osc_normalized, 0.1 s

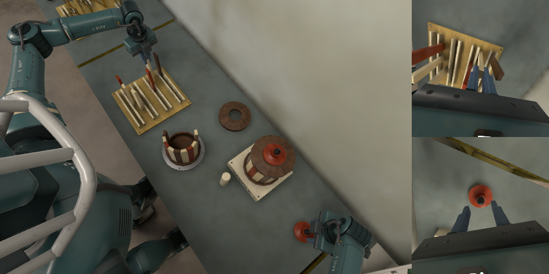R 548 -392 74, 0 0 -100, -84 -54 0, 47. L 444 479 140, 0 0 -100, 100 8 0, 9. Base. Camera 256 -169 871, 24 30 -93, 81 -58 2

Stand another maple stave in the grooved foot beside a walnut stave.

[0.000, 0.000, 0.000, 0.000, 0.000, 0.000, 0.14, 0.006, -0.032, 0.069, 0.000, 0.001, -0.029, 0.99, 0.000, 0.000, 0.000]
